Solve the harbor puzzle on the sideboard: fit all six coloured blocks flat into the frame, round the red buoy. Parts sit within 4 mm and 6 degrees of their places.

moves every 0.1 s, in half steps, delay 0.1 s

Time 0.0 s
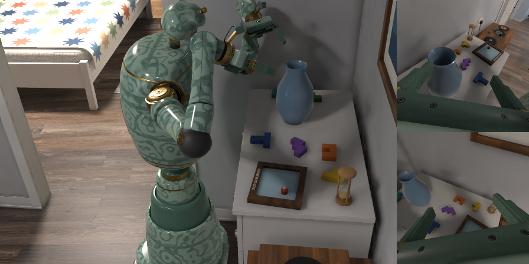C535 R534680580582554520538476410110e478697516 L552708678535547419407507464110e531752735

hold
B499498499
B498492496
R498500498 L498498498 B496484491
B494476487
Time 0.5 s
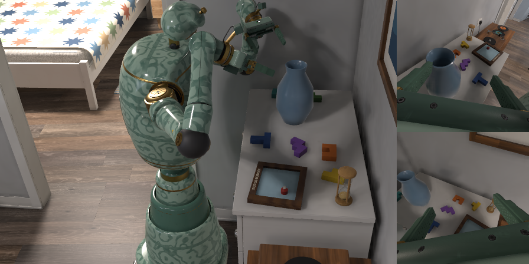C535 R533679578582554519537476410110e477697514 L551708675534547418407507465110e531752733

B492469483
B490463480
B488459478
B487456477
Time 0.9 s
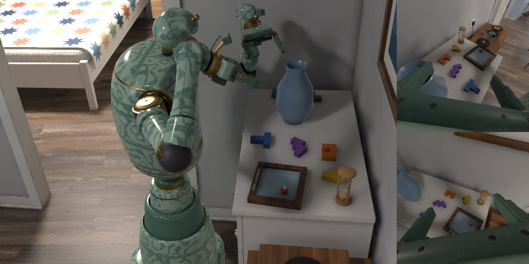C535 R522680559583554515532476408110e465697501 L546708656529547417405507470110e529752717

B487454475
B488455475
B488456476
B489459478
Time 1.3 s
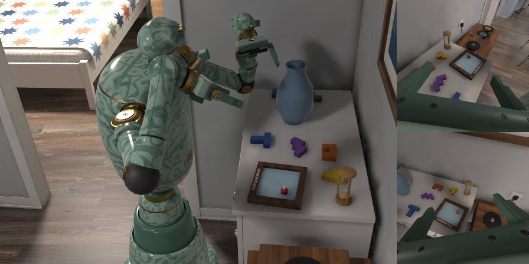C535 R506680535584554509525476406110e445697482 L537708630523547415403507477110e525752693

B490464481
B491470484
R501498504 B494477488
B496484492
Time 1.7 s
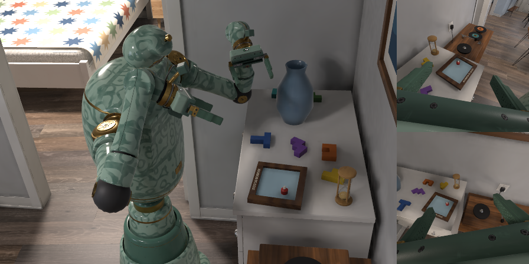C535 R493680519584554504520476405110e428697468 L529708611519547414402507483110e520752673

B498492496
hold
hold
L500500502
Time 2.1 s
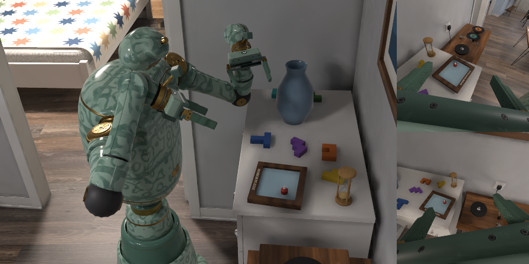C535 R490680516584554503519476405110e423697464 L528708607518547414402507484110e519752668

hold
hold
hold
hold
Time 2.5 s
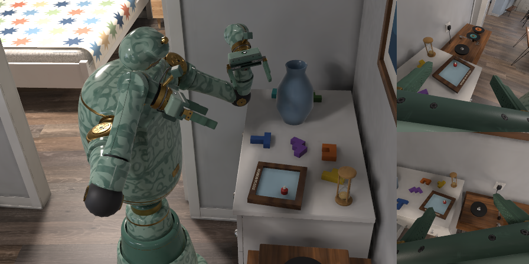C535 R490680515584554503519476405110e423697464 L528708607518547414402507484110e519752668

R498498500 L500498500
R498492500e496492501 L498492500e496488519
R498482500e492480501 L498482500e491476538
R496470503e490472501 L496472503e487464542
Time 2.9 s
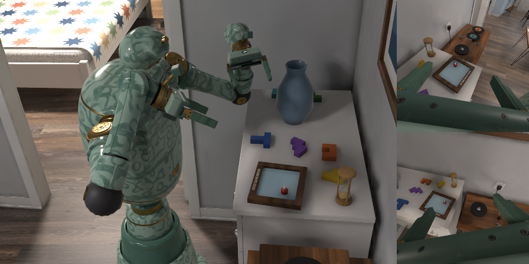C535 R491678515584554503519476405110e423697464 L528707607518547414402507484110e519751669

R496462503e490464503 L496464503e485456540
R498458500e490458503 L498456502e487446538
R498450500e493452505 L500448500e491438538
R498448502e495452505 L500448500e492438531
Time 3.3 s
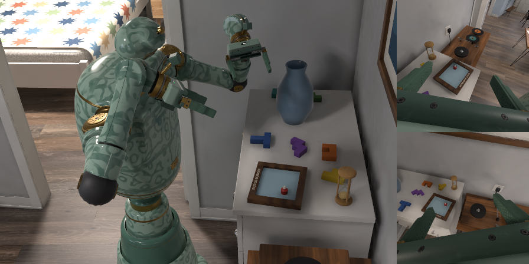C535 R490670516584554503519476405110e421689465 L528698608518547414402507484110e517741678

R500454502e495456505 L498454502e489446526
R500458500e492460503 L498458502e487452522
R498458500e492460503 L500458500e486452520
R498454500e492456503 L500454500e489446522
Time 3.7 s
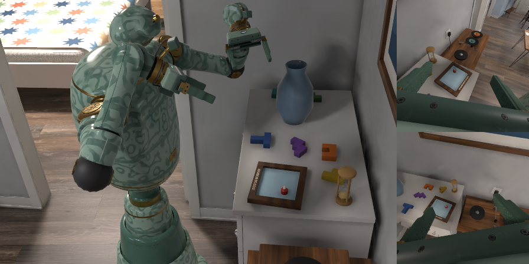C535 R490660516584554503519476405110e420679466 L528688608518547414402507484110e515728684

R500458500e492458503 L500458500e488448520
R500458500e494460503 L500458500e490450517
R500460500e494460503 L500460500e490452515
R500458500e494458503 L498458500e492450515
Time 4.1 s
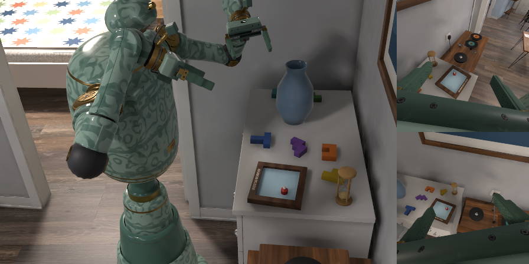C535 R490650516584554503519476405110e419669466 L528678608518547414402507484110e512717688

R500460500e494460503 L498458500e492452515
R498458500e496460503 L500458502e492450515
R498460500e496462501 L500460500e492452515
R500460500e496460501 L500460500e492452515
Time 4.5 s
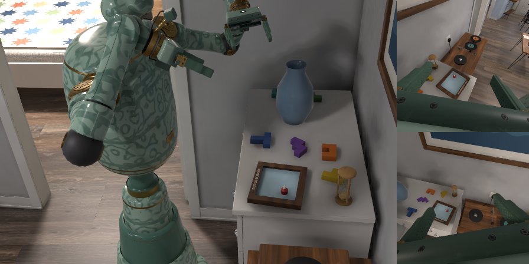C535 R490641516584554503519476405110e418660467 L528670608518547414402507484110e511706692

R500458500e496460503 L500460500e492450513
R500458500e496458501 L500458500e492450513
R500458500e496458501 L500458502e492448515
R500458500e496458501 L500458502e492448515
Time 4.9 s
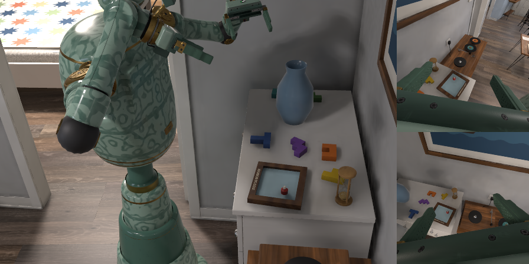C535 R490633516584554503519476405110e417651467 L528661608518547414402507484110e509695695

R500458500e498458500 L498458500e494446515
R500460500e498460500 L498458500e494448515
R500462500e498462500 L500462500e492448515
R500464500e496462501 L500464500e490450517
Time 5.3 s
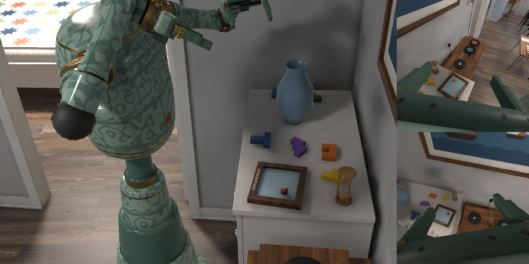C535 R491624516584554503519476405110e416642467 L528652608518547414402507484110e507684698

R498470500e494466499 L500470500e488454518
R498478500e494476499 L498480500e488462520
L498490500e490474517
Le495488509
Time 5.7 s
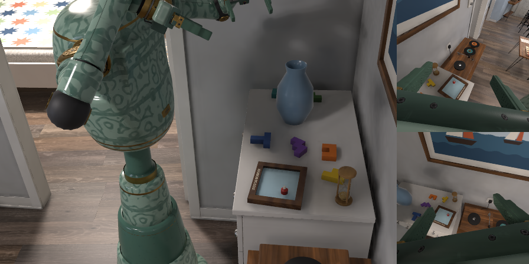C535 R490618516584554503519476405110e415635467 L528647608518547414402507484110e505674702

hold
hold
hold
hold
hold
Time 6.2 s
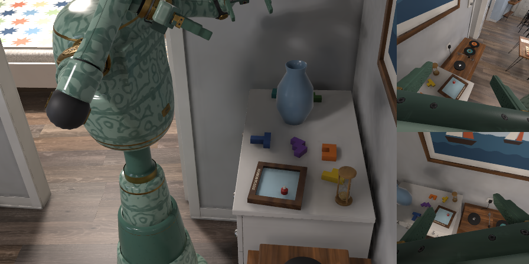C535 R491618516584554503519476405110e415635467 L528646608518547413402507484110e504672703

L496498499499500504500
L489500495494502513500e498504500
L483500490488504520500e494510503
L476498489485504526500e494514501
L470494488482506535500e492518501
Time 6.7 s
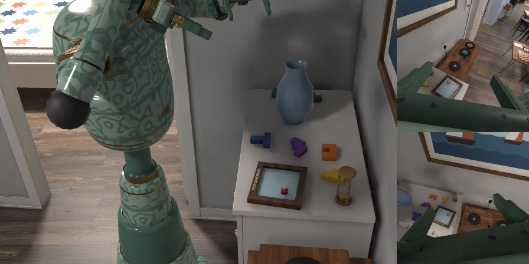C535 R491618516584554503519476405110e415635467 L526647606513544411401498485110e504673703

L466492486477506543500e488522502
L464486487475506554500e484526504
L462480491472508562500e482528502
L467472494469508571500e478532503
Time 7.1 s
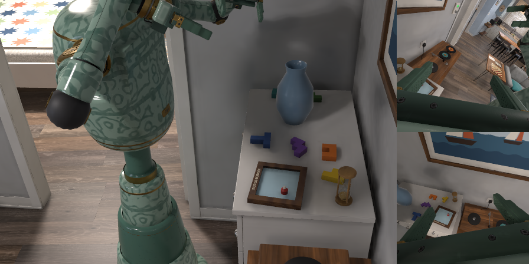C535 R491618516584554503519476405110e415635467 L519645604497531405407465491110e502678704

L472466500468508581500e476534503
L481460509465510589500e471536506
L494454517464510597500e467538506
L512452527463512606500e463538507
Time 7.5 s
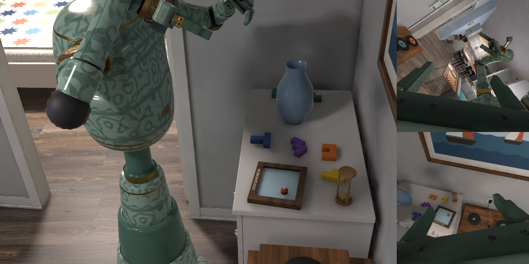C535 R491618516584554503519476405110e415635467 L513638604482500402443418510110e496685705

L533454536462512614500e459536507
L554464545461514620500e453536510
L574480555460514624500e449534511
L591500561458516628500e447534511
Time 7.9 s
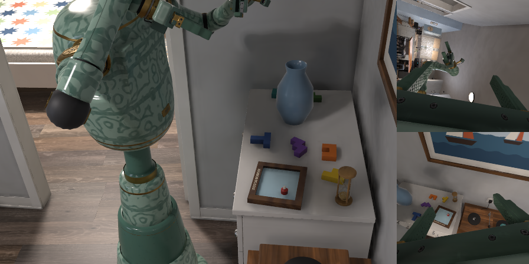C535 R491618516584554503519476405110e415635467 L520629611491460409523410537110e487692707

L602524567455516633500e443530511
L610554572451516635500e439526512
L609584575449516634500e437522512
L598612574447512632500e437516514
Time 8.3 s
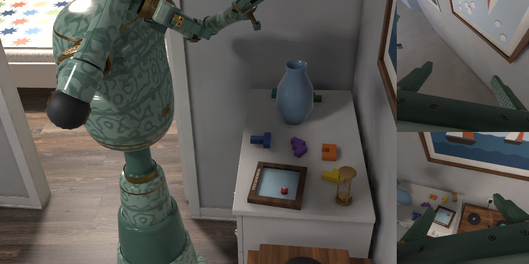C535 R491618516584554503519476405110e415635467 L541634626534443425586486549110e475698710

L582636570444510630500
L561656567442506629500
L536668562444502624500
L511672555445498618500
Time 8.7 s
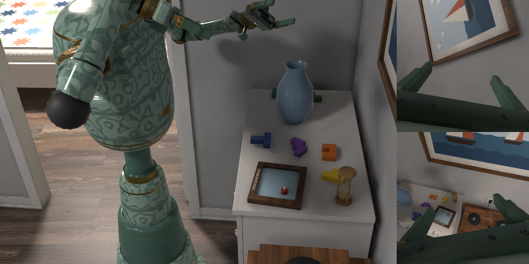C535 R491618516584554503519476405110e415635467 L559663641575470441554580528110e462700714

L486670548446494614500
L463660541450492607500
L444646534455490601500
L431628527458486592500e451486508
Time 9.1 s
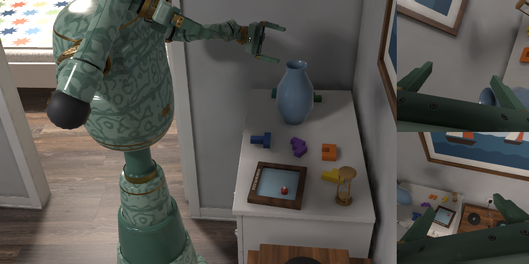C535 R491618516584554503519476405110e415635467 L556699652583518447472595489110e449698717

L422610522463486586500e454490504
L420592519468486579500e461484507
L423574514473488568500e467482510
L427558510476488560500e471482508
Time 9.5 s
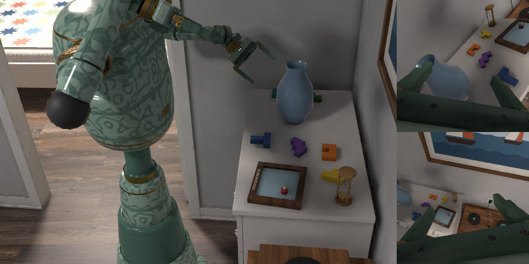C535 R490618516584554503519476405110e415635467 L539724658566551445425553460110e438695719

L435544509478490551500e477484507
L444532505483492543500e483484506
L454524504488494534500e487488506
L468514502493494523500e491490505
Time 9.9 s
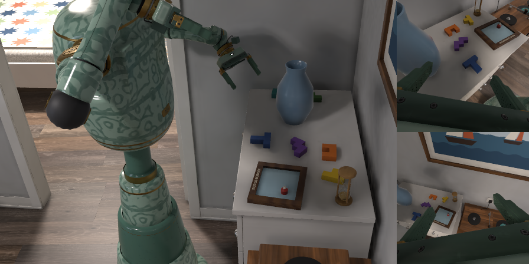C535 R490618516584554503519476405110e415635467 L524734659548564440416513447110e432691721

L480508503496496515500e496494503
hold
hold
L500500500
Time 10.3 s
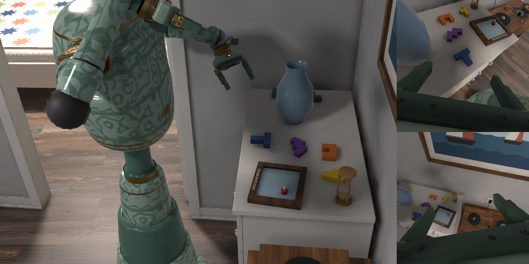C535 R490618516584554503519476405110e415635467 L519736660541567439417500444110e431690721

hold
hold
L507504507500498500500
L516510518500494502489
L530518532502488502500
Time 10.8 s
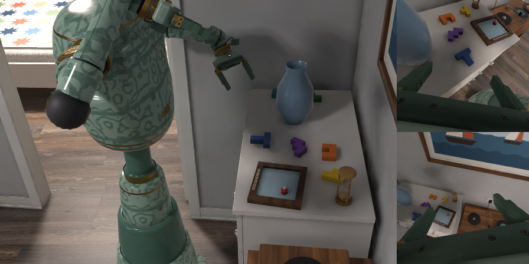C535 R490618516584554503519476405110e415635467 L520737661542567439418500443110e431690721

L540524545504482503480
L552530558504478503500
L561536569504474503489
L566538576505472505500e533520492
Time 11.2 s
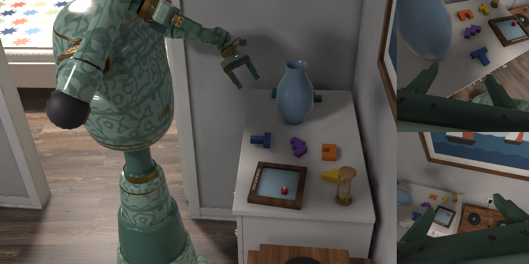C535 R490618516584554503519476405110e415635467 L530743672548570447426500432078e435691721

L569536578505470505489
L569534578505470505500
L568534576505472505500
L568534576505472505500
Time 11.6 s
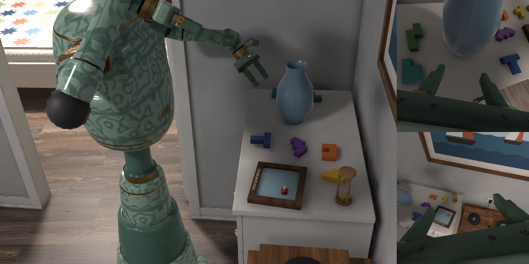C535 R491618516584554503519476405110e415635467 L544751688555574460442499418067e444695720

L569534578505470505500
L566538576505470505500
L564542572505470505500
L552542562505474505500
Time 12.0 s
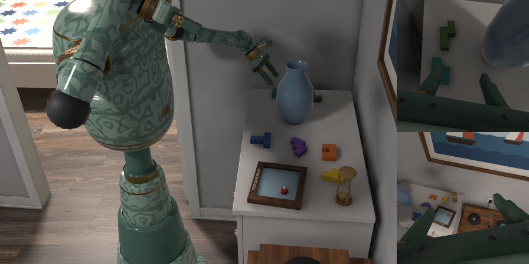C535 R491618516584554503519476405110e415635467 L559759704558577474461499408067e456697717

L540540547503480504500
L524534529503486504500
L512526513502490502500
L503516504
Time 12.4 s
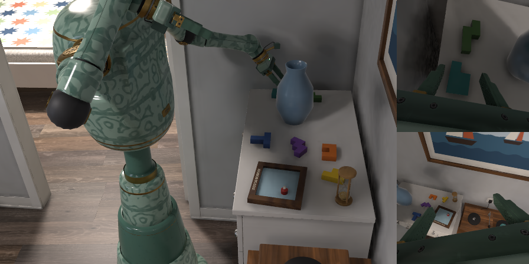C535 R491618516584554503519476405110e415635467 L567768713558579483473499404067e467700712

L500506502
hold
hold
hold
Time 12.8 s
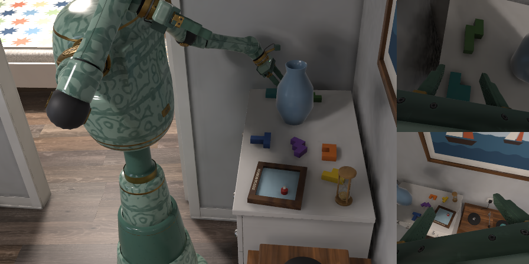C535 R491618516584554503519476405110e415635467 L567769714559579484475500403067e468701710

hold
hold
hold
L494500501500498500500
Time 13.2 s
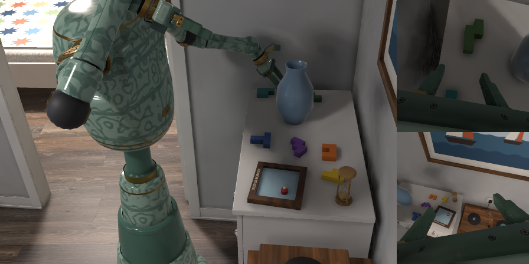C535 R491618516584554503519476405110e415635467 L567769714559579485475500403067e468701710

L466500504499494494500
L437498510496490488500
L423498514496488486500
L427496514496488486500
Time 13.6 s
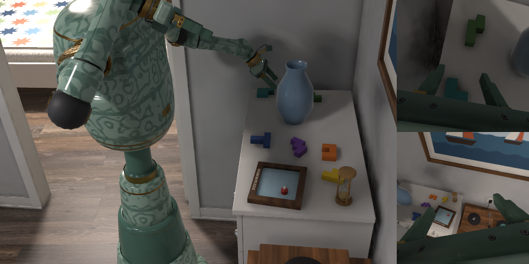C535 R491618516584554503519476405110e415635467 L558769715564576487480500402067e459702713

L455498508
L484498504499498496500
hold
hold
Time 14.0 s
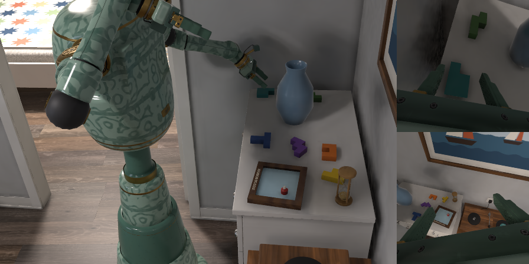C535 R490618516584554503519476405110e415635467 L550769717568572489484500401067e447702714

L502518502500498500500
L504536501500498502500
L504544501
L504542501
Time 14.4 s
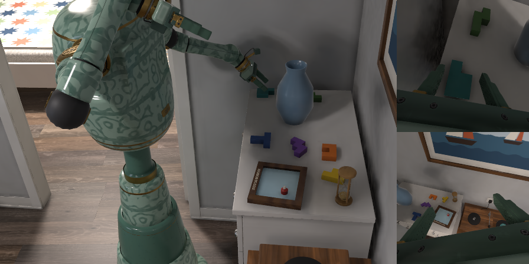C535 R490618516584554503519476405110e415635467 L550774717568573489485500401067e448704712

L502532502
L500520500
hold
L500502500
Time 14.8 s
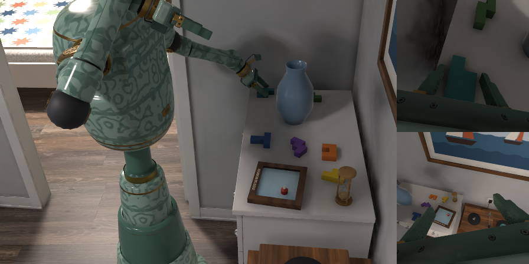C535 R491618516584554503519476405110e415635467 L551780717567573489485500401067e452706709

hold
hold
L500498500500498500460
L498498500500500500460
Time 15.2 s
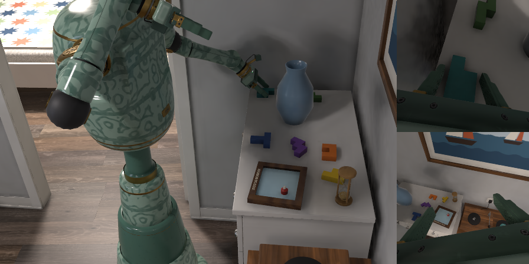C535 R491618516584554503519476405110e415635467 L551780717567573490485500401067e452707709

L498500500500500500460
L500500500500500500490
L500498500500500500490
L500490500500500500490
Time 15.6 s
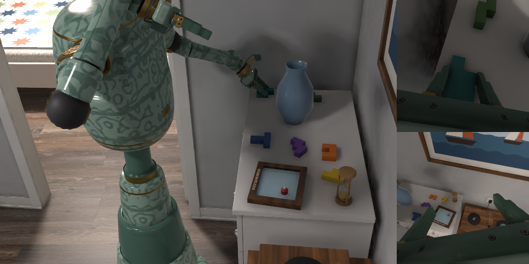C535 R490618516584554503519476405110e415635467 L551780717567573490485500401050e452706709

L500478500
L500464500
L496454499500504500500
L487450494500518502500
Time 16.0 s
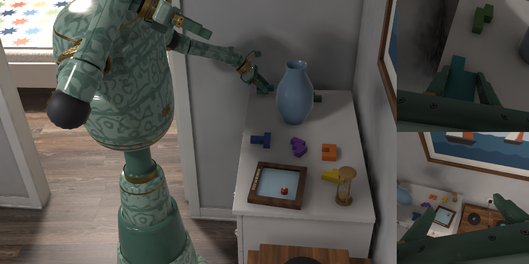C535 R491618516584554503519476405110e415635467 L551775717567573490485500401050e450705711

L476452485500534502500
L456454469502550502500e476462531
L438460458502562502500
L427468451500566502500
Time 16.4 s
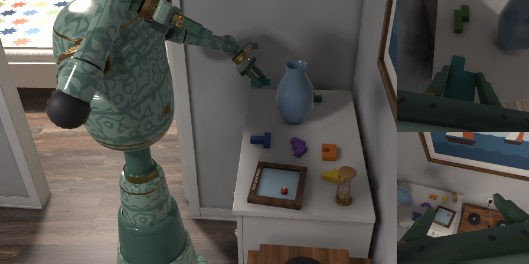C535 R491618516584554503519476405110e415635467 L544764712561575472458501409050e446697718

L423476448500566502500
L423482448502566502500
L423486448502568502500
L421492448502568502500
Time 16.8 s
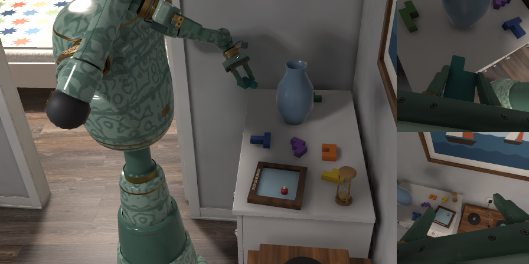C535 R490618516584554503519476405110e415635467 L527759702540576449420501439050e440691721

L421496448502566502500
L420500446502566502500
L420504446502566502500e507490507
L421508448502566502500e509494505
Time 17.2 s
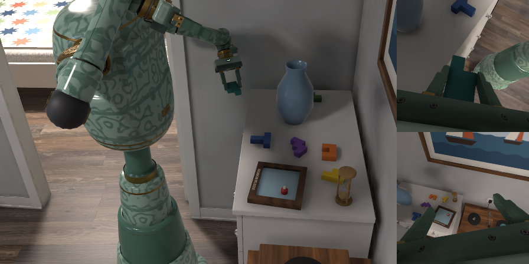C535 R490618516584554503519476405110e415635467 L510758690510577438401501484050e439687724

L421512448502566500500
L421516448504566499500
L423518450504566499500
L432518454502558500500
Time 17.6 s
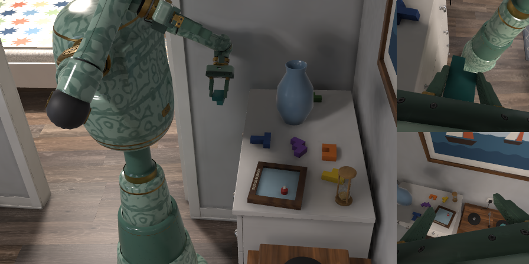C535 R491618516584554503519476405110e415635467 L494761679480579442405500532050e441686725

L442518461502550500500e517512494
L454514472502538500500
L469508482500526500500
L485504490500514500500
